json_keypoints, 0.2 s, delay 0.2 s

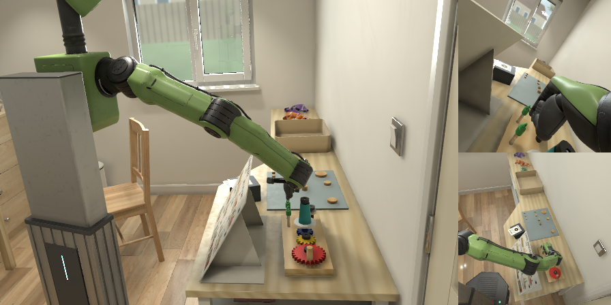R 273 -606 145, 27 16 -95, 92 23 30, 0, tips 21 45 80, 17 48 125, 6 43 75, -10 40 67. Base. Camera -915 -918 737, 87 38 -32, 38 -92 -6
{"arm": {"points": [240.2, -624.5, 258.8, 263.8, -608.1, 141.9, 282.3, -603.5, 148.0], "thumb": [21.0, 44.6, 80.0], "index": [17.2, 48.0, 124.5], "middle": [6.0, 43.3, 74.5], "ring": [-10.0, 39.8, 66.7]}, "base": [0.0, 0.0, 0.000]}

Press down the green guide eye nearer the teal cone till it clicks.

{"arm": {"points": [243.9, -629.0, 293.0, 264.8, -609.0, 176.0, 282.3, -601.7, 182.2], "thumb": [21.0, 44.7, 79.8], "index": [16.9, 47.7, 124.9], "middle": [6.1, 44.0, 75.2], "ring": [-10.0, 39.8, 66.6]}}
